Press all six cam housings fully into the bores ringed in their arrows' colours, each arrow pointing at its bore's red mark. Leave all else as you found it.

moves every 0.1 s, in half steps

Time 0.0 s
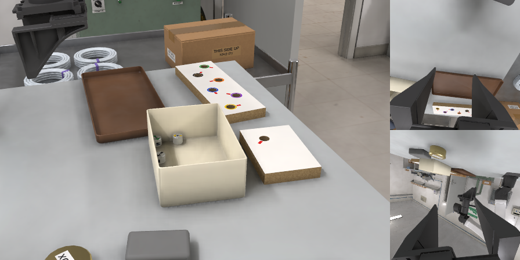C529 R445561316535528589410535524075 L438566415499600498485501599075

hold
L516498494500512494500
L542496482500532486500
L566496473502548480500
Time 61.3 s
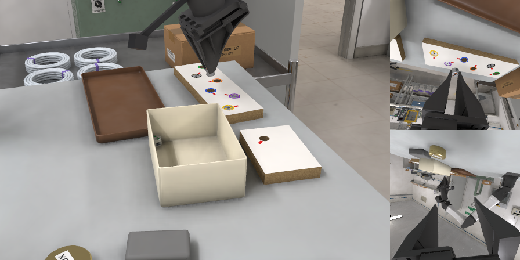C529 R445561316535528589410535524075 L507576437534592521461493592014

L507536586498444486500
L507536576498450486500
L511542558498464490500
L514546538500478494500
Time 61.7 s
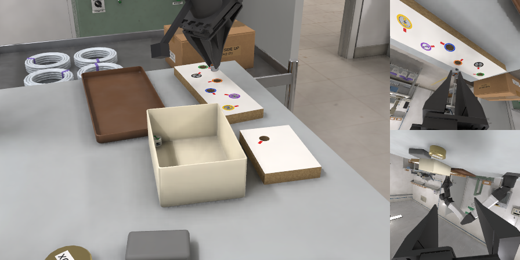C529 R445561316535528589410535524075 L510581450535588531435500576014

L508538520
L502524510
hold
L498514506
L498516504500498502500
L498526496498502504500
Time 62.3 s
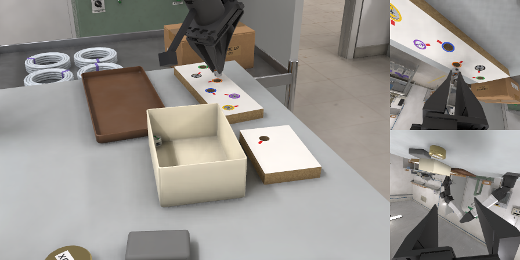C529 R445561316535528589410535524075 L511584452535588532432500574014

L498536490498504504500
L496542490498506504500
L496536490
L496522488
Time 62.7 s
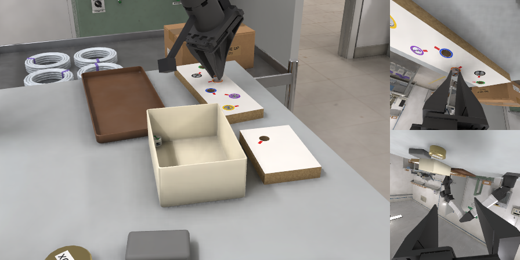C529 R445561316535528589410535524075 L511587451536588531434501575014

L488516484498500502500
L478514492
L470514498
L472512490
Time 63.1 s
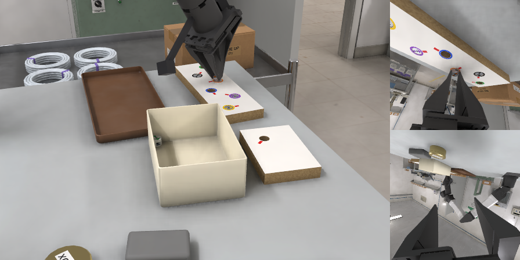C529 R445561316535528589410535524075 L511587451538587532433502575014

L476512480496502510500
L478520484492500520500
L482524486488500528500
L490524490488500530500
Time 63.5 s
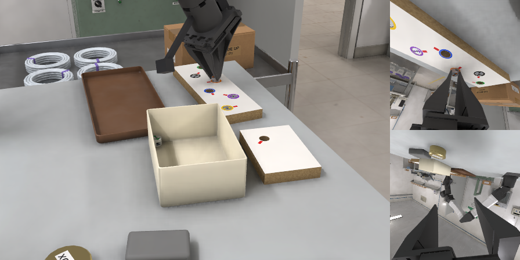C529 R445561316535528589410535524075 L510587451534589530433500575014

L494522492488500526500
L494522494490500522500
L496524494492500518500
L496524492492500516500
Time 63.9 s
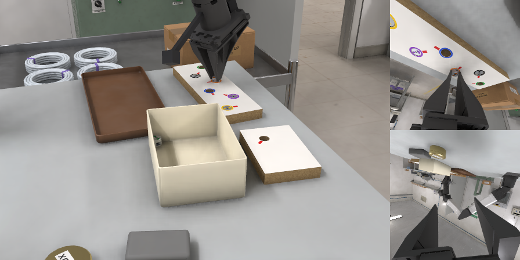C529 R445561316535528589410535524075 L510587451523594527433495575014

L496522494492500514500
hold
hold
hold
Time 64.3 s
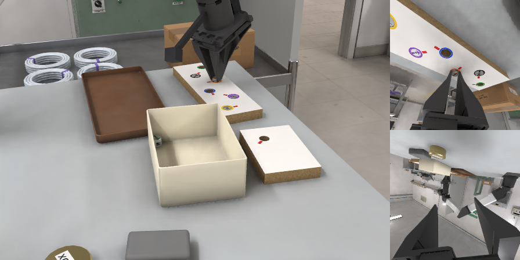C529 R445561316535528589410535524075 L510587451520595525434494575014

L494522494496500506512
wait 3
L496516494498500504500
L502506496500502502500
L504496502
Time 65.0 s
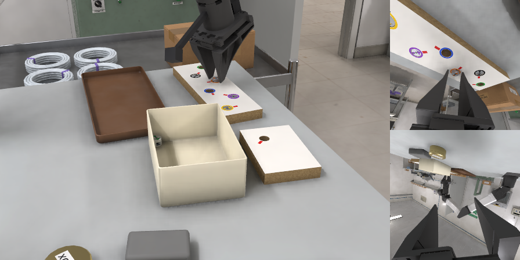C529 R445561316535528589410535524075 L511587451520595525434494575026

L504488506
L504486506
hold
hold
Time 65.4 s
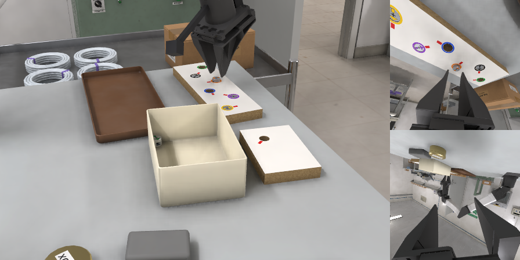C529 R445561316535528589410535524075 L511584452520595525434494575026

hold
L500506502500500502474
hold
hold
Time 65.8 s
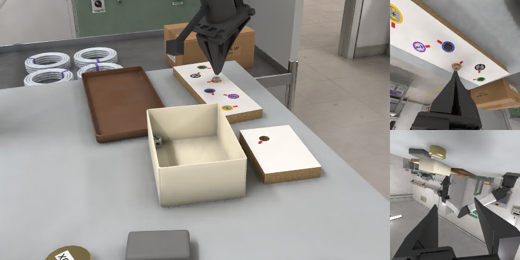C529 R445561316535528589410535524075 L511584452520595525434494575000

hold
L498506502
L498500504500500498500
L498500504
L494522502498502502500
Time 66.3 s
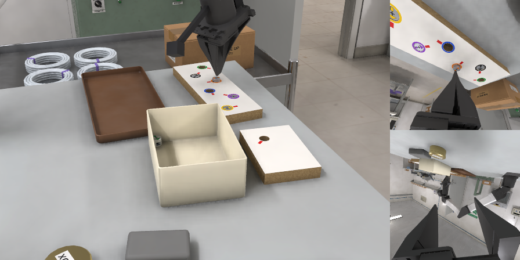C529 R445561316535528589410535524075 L511585452520595525434494575000

L490540500496500508500
L490550500496500510500
L486556500494500510500
L478562496492500514500
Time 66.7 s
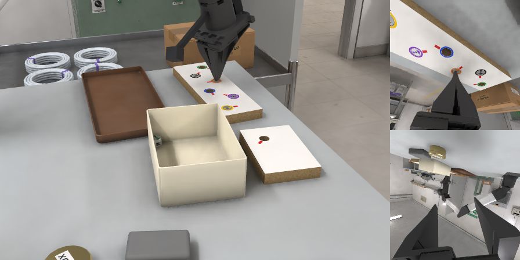C529 R445561316535528589410535524075 L511587451519595524434494575000

L470566494492500518500
L468568494
hold
hold
L488524494496500512500
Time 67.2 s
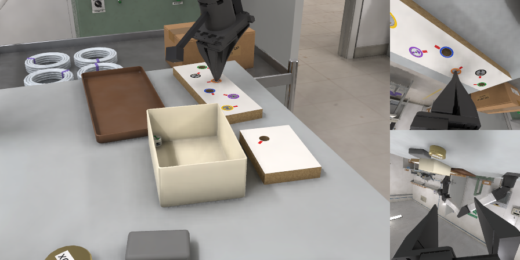C529 R445561316535528589410535524075 L511587451520595524434494575000

L502484492498502504500
L504460482496502498500
L502454468494504494500
L498458456494504492500
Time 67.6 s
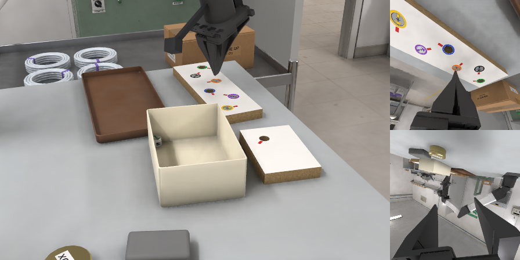C529 R445561316535528589410535524075 L510584449519596522435495576000

L502454456496506486500
L500456454494506484500
L495466450492506486500
L487474440490506490500
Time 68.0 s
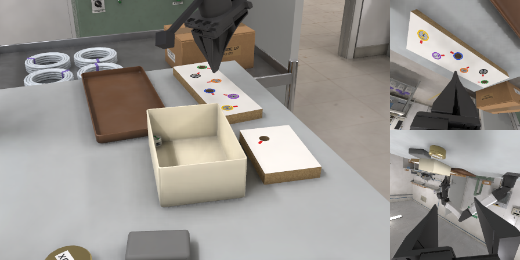C529 R445561316535528589410535524075 L510579441526595517438502579000

L479482426488508494500
L473482410486510502500
L467480400484512510500
L473484402486510516500
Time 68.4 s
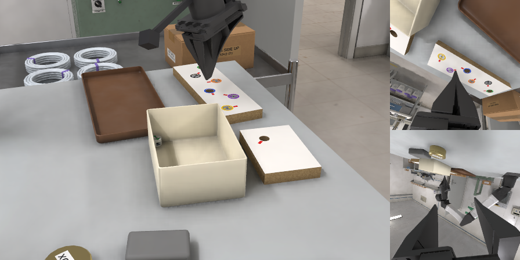C529 R445561316535528589410535524075 L506577426525596508443508582000

L479490412490508522500
L487486426494508522500
L493490438494506518500
L489500448494504518500
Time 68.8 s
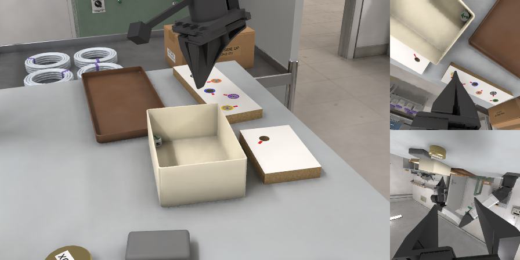C529 R445561316535528589410535524075 L502574413513599502447505585000

L486506454494504518500
L490504458496504516500
L492502464496502512500
L496500474498502508500
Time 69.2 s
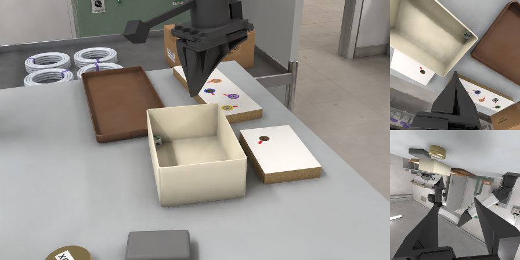C529 R445561316535528589410535524075 L500574406504600500449502586000

hold
hold
hold
L500506488504506500530
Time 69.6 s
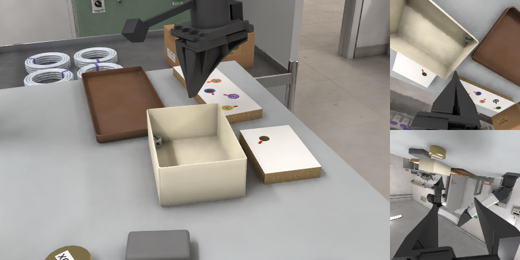C529 R445561316535528589410535524075 L499573404502600500449502586000

L496504484508514500500
L492502482512520500500
L488498484514522502500
L484504478518528504500
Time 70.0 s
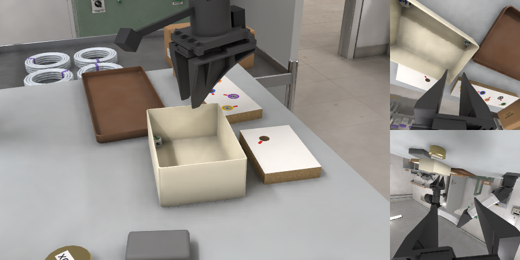C529 R445561316535528589410535524075 L498574401502600507460495591030

L480514470522534510500
L474520466522536514500
L472524468522536516500
L464532478522532522500
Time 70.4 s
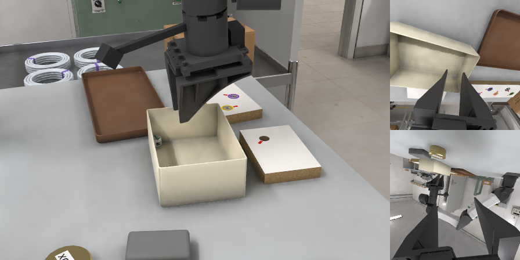C529 R445561316535528589410535524075 L495576395499598520482480596030

L458538490520526524500
L460534510512516520500
L468528524506506514500
L476526524
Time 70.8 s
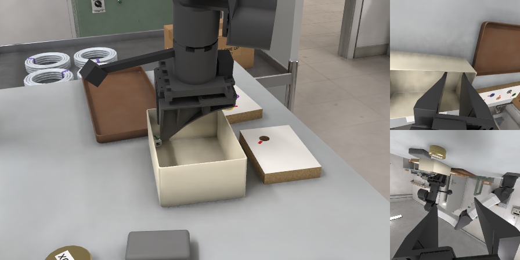C529 R445561316535528589410535524075 L488582397490596527492473596030

L484524518
L492512514
hold
L504488508500500496500
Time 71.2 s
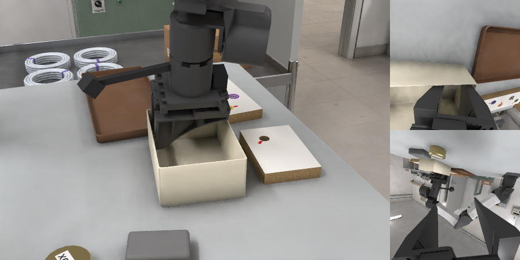C529 R445561316535528589410535524075 L486586398488596527492472596030

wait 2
L502504504502500500500
L500520500502500502500
L498530500502498504500
L496534500498496504500
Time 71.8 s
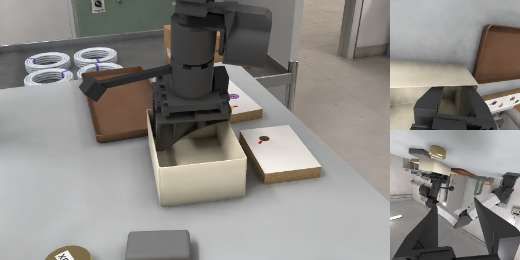C529 R445561316535528589410535524075 L487587398489596527492472596030

L498522496490498502500
L500516488478500498500
L502514482472498496500
L502512472468496496500
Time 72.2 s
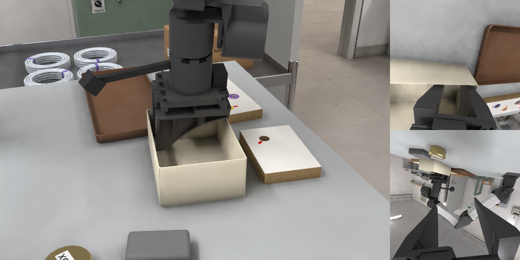C529 R445561316535528589410535524075 L487587397490598517492482598030

L504512468468496496500
L506512464466498496500
L508510462464498494500
L508508462468498494500
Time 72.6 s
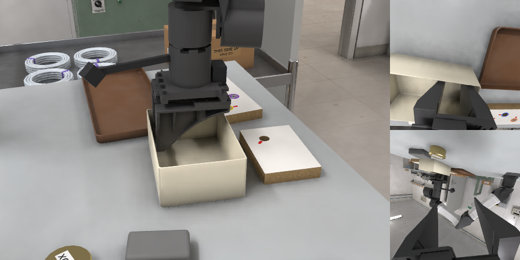C529 R445561316535528589410535524075 L487587394492600501490498599030

L508494470486500494500
L506482484506502496500
L502490502520502500500
L502502516528502504500
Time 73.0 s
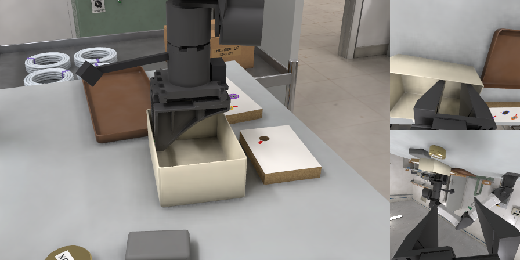C529 R445561316535528589410535524075 L487585393492599507491493599030

L500510524532502508500
L498512526532502508500
L496518518524502506500
L494526506512500504500
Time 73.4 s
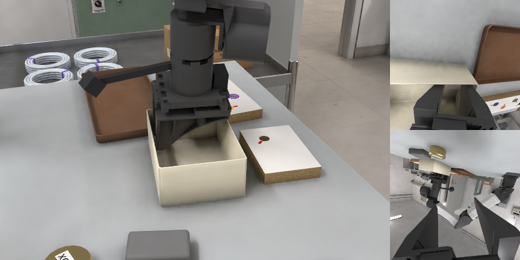C529 R445561316535528589410535524075 L487587397489597523493476597030

L494526500
L494522500
L498508498492500500500
L502496496482498496500
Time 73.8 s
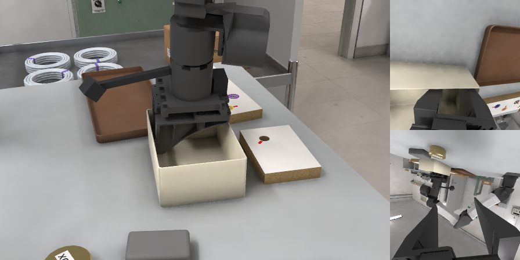C529 R445561316535528589410535524075 L487588397489597521492478597030

L502492488470498492500
L502490486468496492500
L504486492478498492500
hold
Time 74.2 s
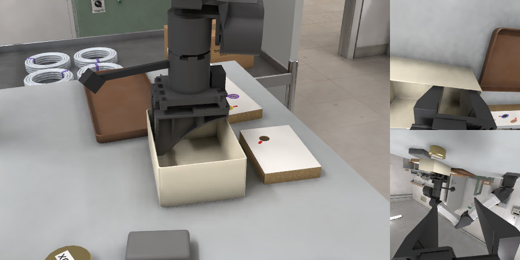C529 R445561316535528589410535524075 L487588395492599506490494599030

hold
hold
L502490502498500496470
hold
hold
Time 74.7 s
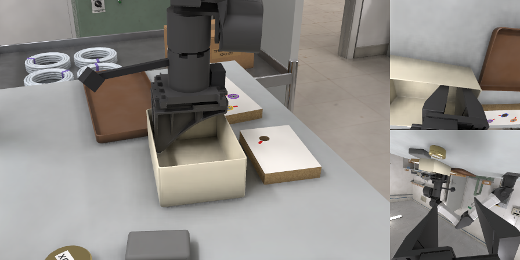C529 R445561316535528589410535524075 L487588395492600505490494599014

hold
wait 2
L516494500496500500500
L528496500496500502500
L540504498494500500500
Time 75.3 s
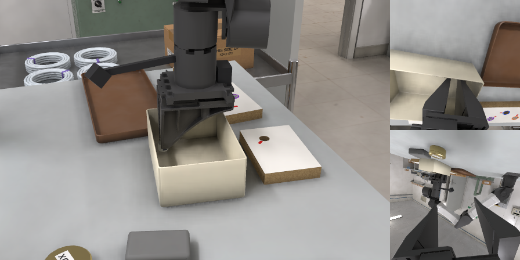C529 R445561316535528589410535524075 L490587395492600504490495599014

L534514498492500500500
L520518498
hold
hold
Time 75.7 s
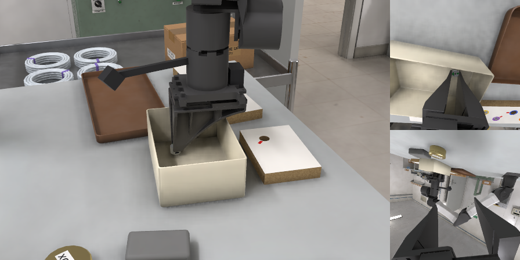C529 R445561316535528589410535524075 L493588394493600502490498599014

L502506502
hold
L502506502498500502516
hold
L500506502
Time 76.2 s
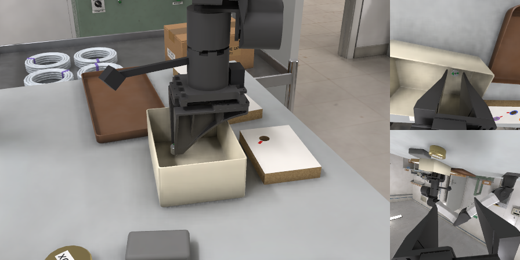C529 R445561316535528589410535524075 L494588394493600501490498599030

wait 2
L500498498502500494500
L500488496504500484500
L498486498504500478500
L498484496504502474500
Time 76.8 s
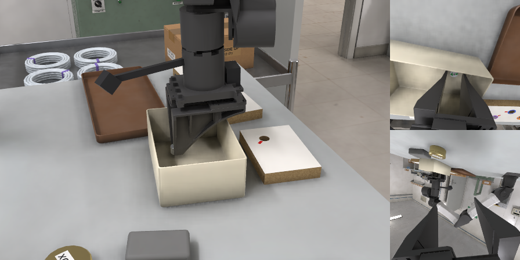C529 R445561316535528589410535524075 L493589394499600503489497599030

L500486494504502472500
L498488494506500470500
L498492496506500468500
L498496498506500468500
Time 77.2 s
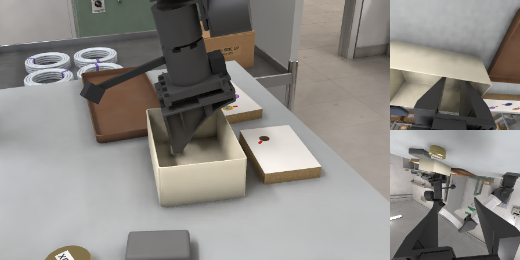C529 R445561316535528589410535524075 L493588394517598506490495599030

L498498500504498472500
L496498500504498478500
hold
hold
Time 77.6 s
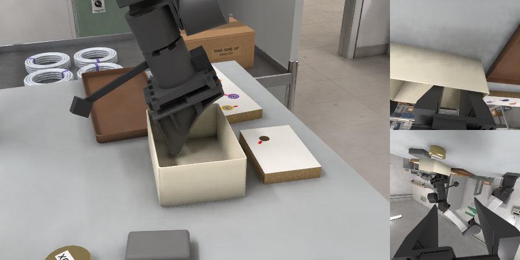C529 R445561316535528589410535524075 L493589394530595509489494599030

hold
L500492498500500496470
hold
hold
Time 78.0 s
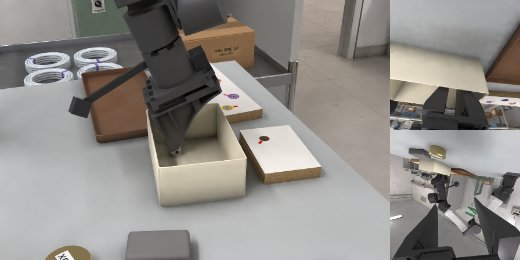C529 R445561316535528589410535524075 L493589394530595509489495599014

hold
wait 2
L506460500
L512426502
L514400508498498496500
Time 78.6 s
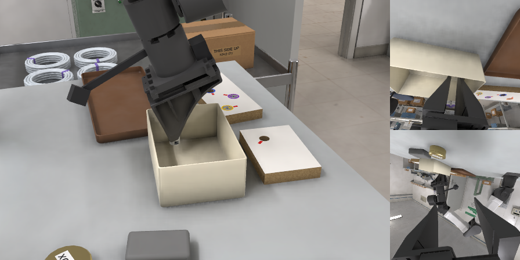C529 R445561316535528589410535524075 L493583394529595509489494599014

L514400520494496494500
L509430552490490496500
L509468586488482498500
L511494612488476500500
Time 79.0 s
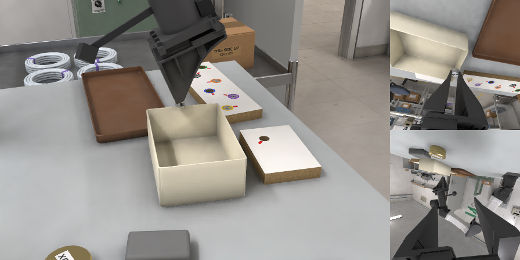C529 R445561316535528589410535524075 L495574405529595506480500598014

L513502620490474498500
L521508622494472496500
L523514624498472496500
L523516626504470496500
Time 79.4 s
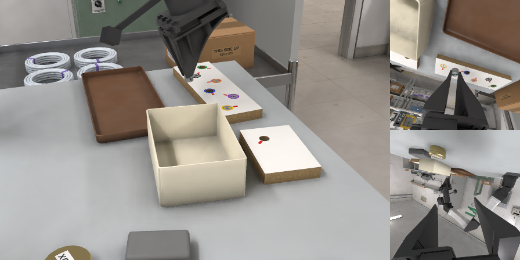C529 R445561316535528589410535524075 L498574428530595509462504592014

L519518624508468494500
L517516616510468492500
L517514612512470490500
L519514608512472488500
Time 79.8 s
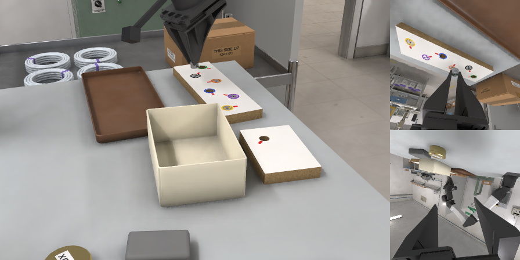C529 R445561316535528589410535524075 L500577448532593521445500583014

L517516604514474488500
L515518600512476488500
L515518594512478488500
L517524576508482490500
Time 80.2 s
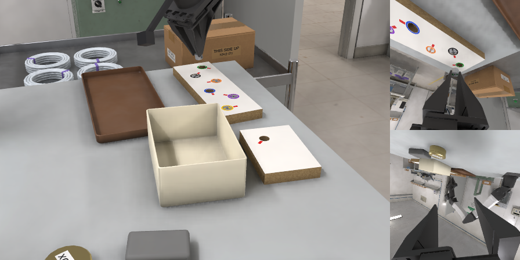C529 R445561316535528589410535524075 L502580465534588532434499575014

L519530554506488494500
L516524532
L512514518
hold
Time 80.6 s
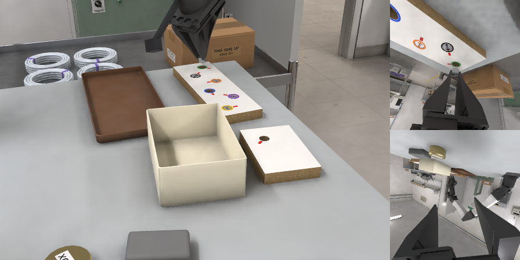C529 R445561316535528589410535524075 L504583469534588534432498573014

hold
L502520498500496502500
L498536488498496504500
L498542490498494504500
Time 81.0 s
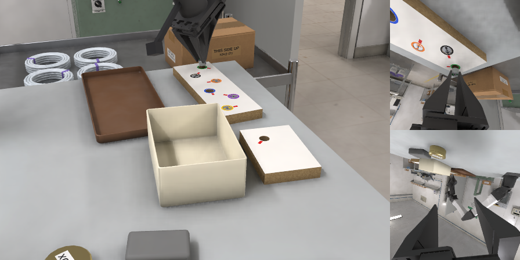C529 R445561316535528589410535524075 L504586468533588534431499572014

L500538490498494502500
L498526488
L488520486498498502500
L476520490
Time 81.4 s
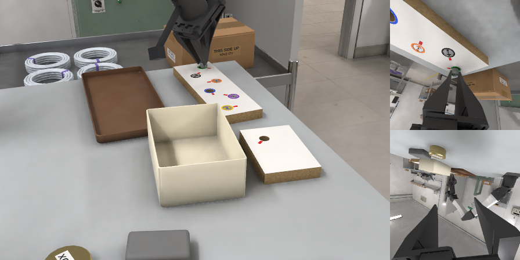C529 R445561316535528589410535524075 L504586468535587535429500571014

L470520494
L474518482
L478518474492500510500
L480524480488500518500
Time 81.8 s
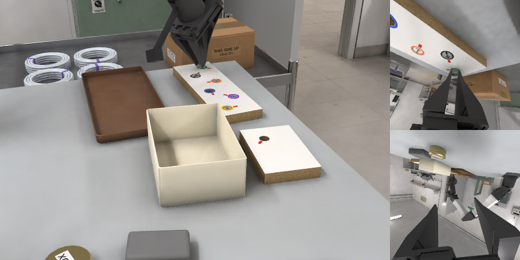C529 R445561316535528589410535524075 L503587467535587535429500571014

L488528488484500526500
L494526492484500528500
L496524494486500524500
L496524494488500518500
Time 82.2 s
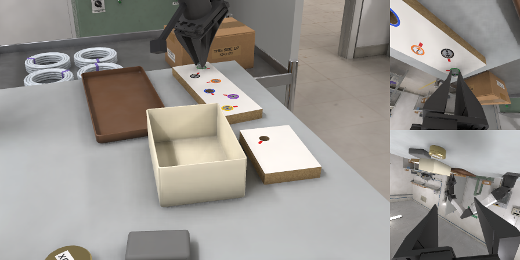C529 R445561316535528589410535524075 L503586468524593529429496570014

L498524494488500516500
L498524494490500514500
L498520494490500512500
hold
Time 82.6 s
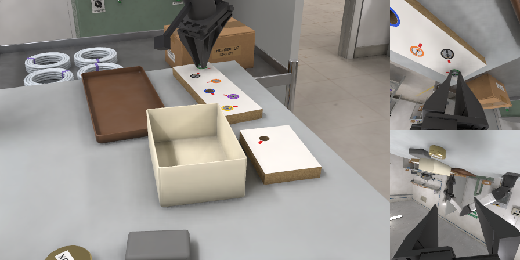C529 R445561316535528589410535524075 L503587468518595526429494571014

L496518494494500506500
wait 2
L496520492494500504512
hold
L494520496
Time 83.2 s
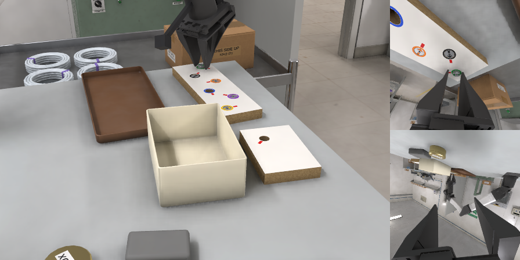C529 R445561316535528589410535524075 L504587467519595525429495571026

hold
L496514496498500506500
L502504496500502504500
L502496504500502502500
L502492512
